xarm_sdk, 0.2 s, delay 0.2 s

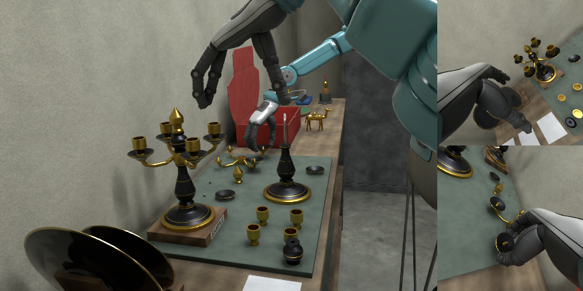R 529 -264 54, 0 0 -100, 65 76 1, 47, tips 14 14 124, 21 76 126, 4 75 125. L 418 298 312, 0 0 -100, -100 0 0, 96, tips 15 12 123, 21 -106 124, 4 -106 125. Camera 268 810 408, 34 -89 -30, -94 -33 -8
right.set_servo_cartesian([529.4, -263.9, 54.4, 179.7, 0.1, 139.8])
right.set_gripper_position(415)
right.move_thumb(14.1, 13.7, 124.3)
right.move_index(21.1, 76.2, 125.6)
right.move_middle(3.8, 75.0, 125.4)
left.set_servo_cartesian([417.5, 297.9, 312.1, -180.0, 0.0, -90.0])
left.set_gripper_position(850)
left.move_thumb(15.2, 12.0, 123.1)
left.move_index(21.2, -105.7, 124.2)
left.move_middle(4.1, -106.2, 125.3)

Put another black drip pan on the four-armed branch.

right.set_servo_cartesian([489.3, -233.5, 64.5, 179.7, 0.1, 141.8])
right.set_gripper_position(553)
right.move_thumb(14.5, 7.4, 124.3)
right.move_index(21.1, 85.1, 125.6)
right.move_middle(3.8, 85.5, 125.4)
left.set_servo_cartesian([417.7, 297.7, 312.1, -180.0, 0.0, -90.0])
